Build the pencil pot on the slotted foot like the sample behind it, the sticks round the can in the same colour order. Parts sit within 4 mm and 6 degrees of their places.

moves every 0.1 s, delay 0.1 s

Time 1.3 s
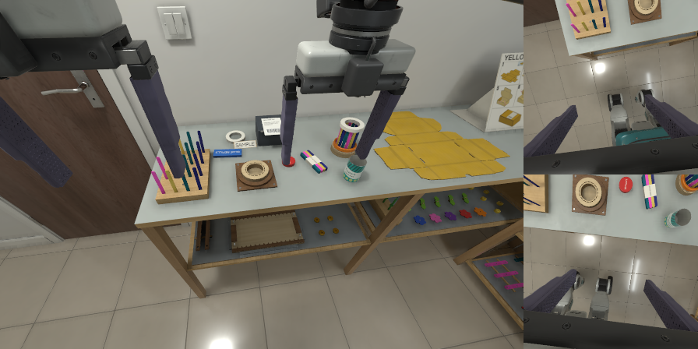C545 R528565321500600500599500511128e597510294 L457550296500600500599500511128e392497261

hold
B500500496
B500500485
B500500470
R501500500 B500500456
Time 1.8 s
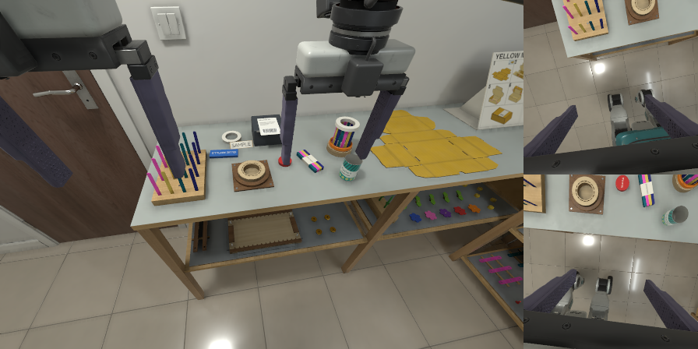C545 R528565321500600500599500511128e596510295 L457550296500600500599500511128e391497260

R502500500 B500500445
L501500500 B500500437
B500500432
L501500500 B500500430
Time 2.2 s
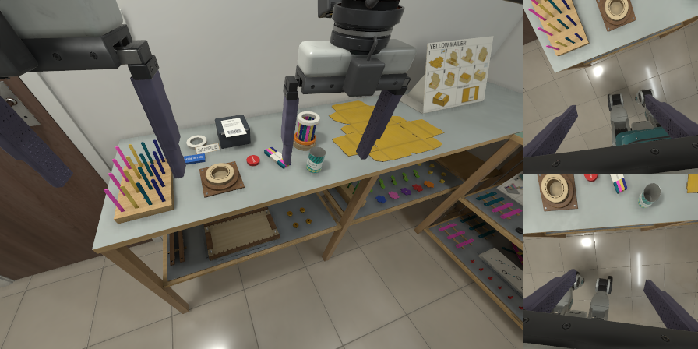C545 R528565321500600500599500510128e595510297 L457550296500600500599500511128e390497258

B500500431
B500500436
B500500444
B500500454
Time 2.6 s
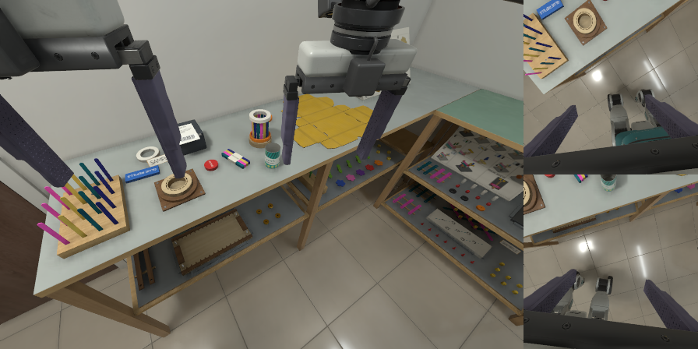C545 R528565321500600500599500511128e595510296 L457550296500600500599500511128e391497259

L499500500 B500500467
R499500500 B500500481
B501500496
B507500510
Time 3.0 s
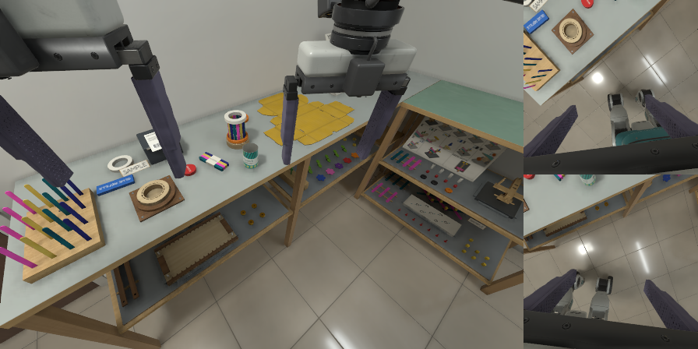C545 R528565321500600500599500511128e597510294 L457550296500600500599500511128e392497261

R499500500 L499500500 B516500524
R498501502 B526501538
L498501502 B534502549
B541502558
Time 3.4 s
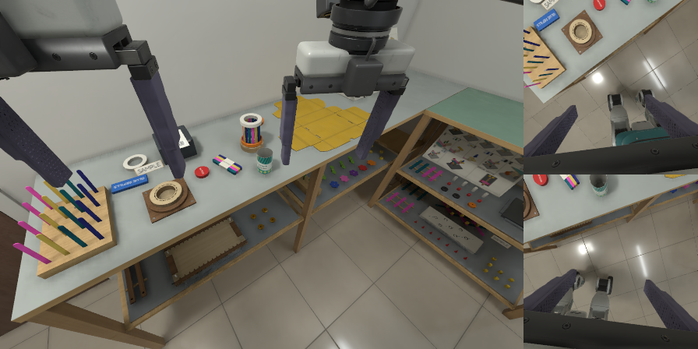C545 R528565322500600500599500511128e598510291 L457550296500600500599500511128e393497262

B546502565
L500500500 B548503570
R499500501 B549504572
B549504571
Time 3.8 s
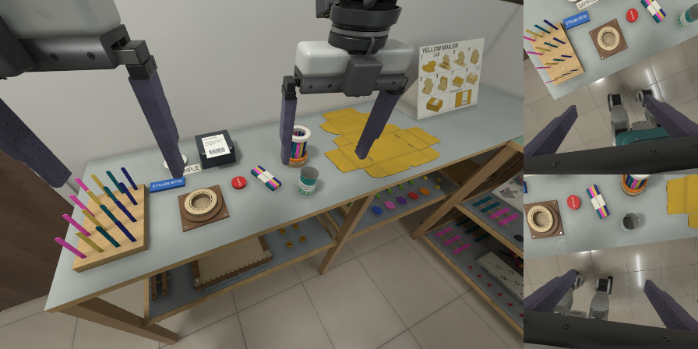C545 R528565322500600500599500511128e599510289 L456550296500600500599500511128e393497261

B546503567
B541502560
B535502552
B528501541
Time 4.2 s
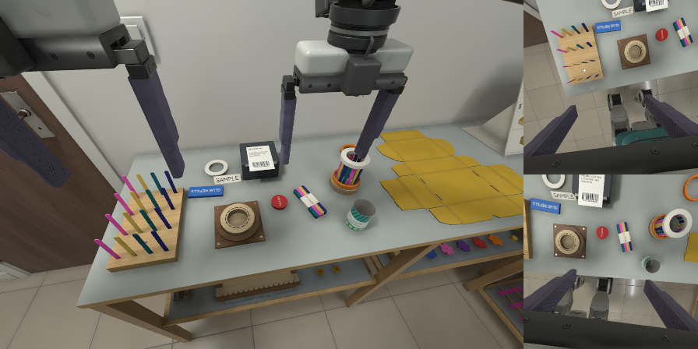C546 R527565322500600500599500511128e598510290 L456550296500600500599500511128e392497261

B520500528
R502500498 B510500515
L502500499
hold
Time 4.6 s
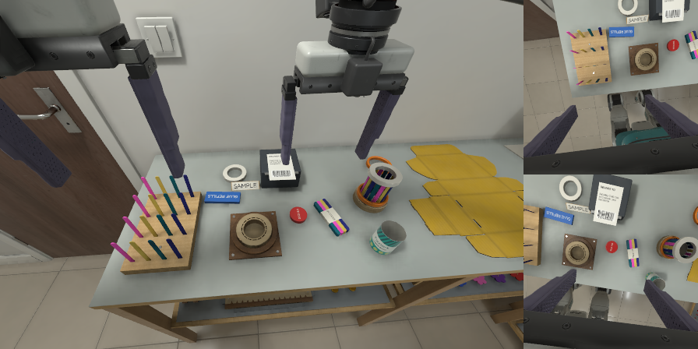C546 R528565321500600500599500511128e597510294 L457550296500600500599500511128e391497261

hold
L500500501
R500500501
hold
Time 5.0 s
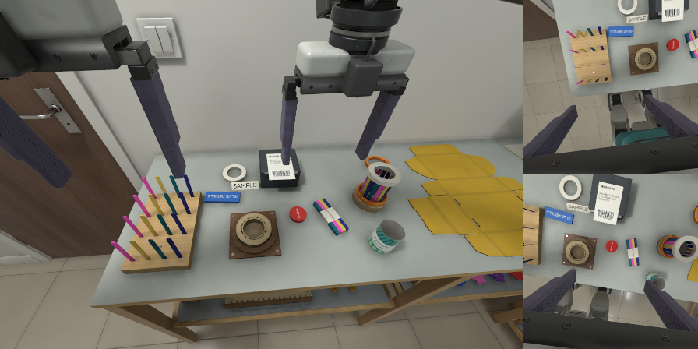C545 R528565321500600500599500511128e597510294 L457550296500600500599500511128e392497261

hold
hold
R512508498500500500460 L494505501500509500460
R525516495500501500460 L487509502500519500460
R536524492500501500460 L480513503500527500460
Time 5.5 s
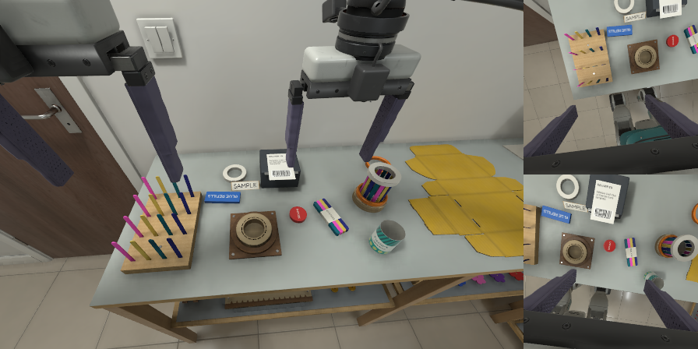C545 R532567321500600500599500510128e599511294 L455552296500600500600500501128e391498261

R544529490500501500460 L476517503500533500500
R548531489500502500474 L474519503500535500460e481523494
R548532489 L473519504500536500460e482521491
R548532489499501499500 L469521505500537501460e481522488
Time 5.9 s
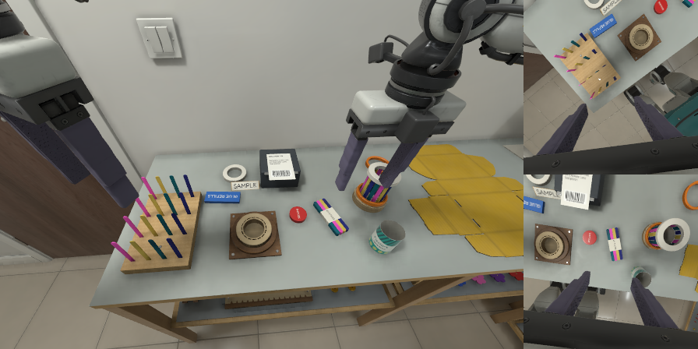C545 R551580317499600501600501508077e616521284 L444559298501600500588499452088e382508260

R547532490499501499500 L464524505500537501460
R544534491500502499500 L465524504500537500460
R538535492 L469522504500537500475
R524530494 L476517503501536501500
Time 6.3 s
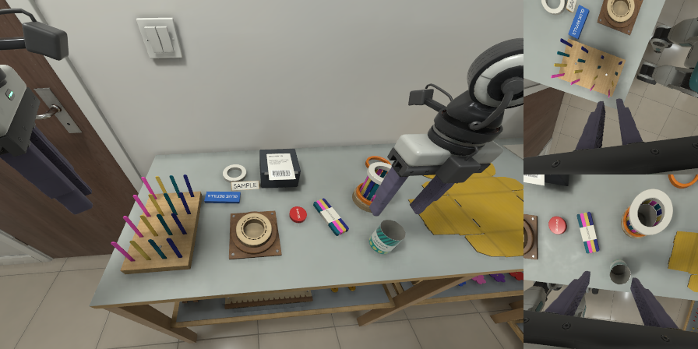C545 R571596312500600500600500506077e630532268 L429570300501600499548499412017e374519254

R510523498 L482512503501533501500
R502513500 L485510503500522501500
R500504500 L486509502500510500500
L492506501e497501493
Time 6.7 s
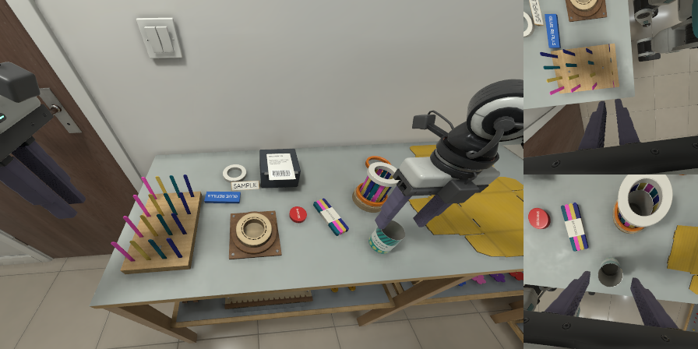C545 R576604311500600500600500506077e633537262 L421575301500600500509500400017e370525249

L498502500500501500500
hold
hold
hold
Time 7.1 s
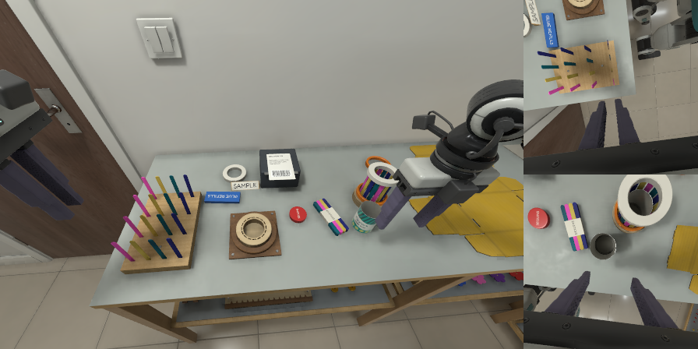C545 R576604311500600500600500506077e632537262 L420576301500600500507500400017e369526248

R494500512e494492512
R488502525e488490525
R485509532
R485519531
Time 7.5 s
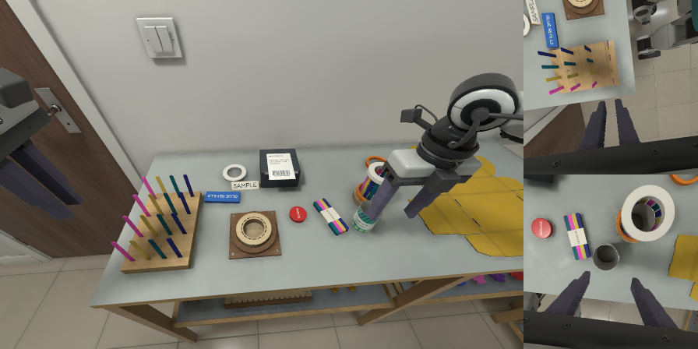C545 R572605318500600500600500506077e630534267 L420576301500600500507500400017e370526248

R491529520
R497535506501501501497
R500530500
R501520500
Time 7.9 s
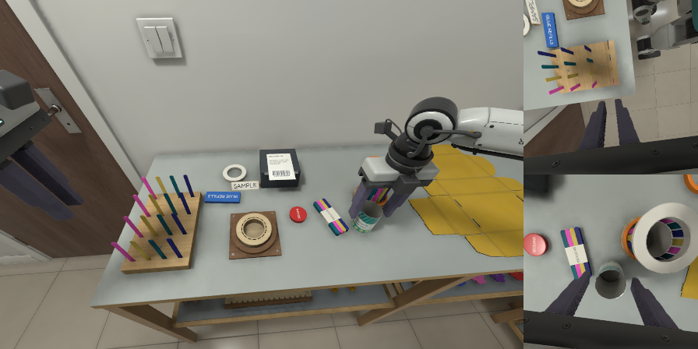C545 R569618325500600500600500505077e625536277 L420576301500600500507500400017e370526248

R500510500
R500502500500499500497
hold
R500500500500500500497
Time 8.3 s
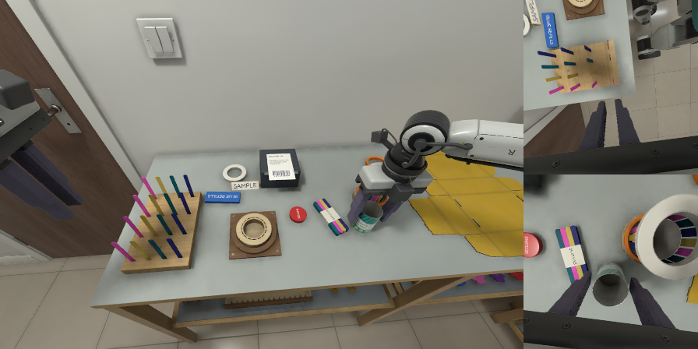C545 R569622325500600500600500506072e625538277 L420576301500600500507500400017e370526248

hold
R500500500500500500497
hold
R500500500500500500497
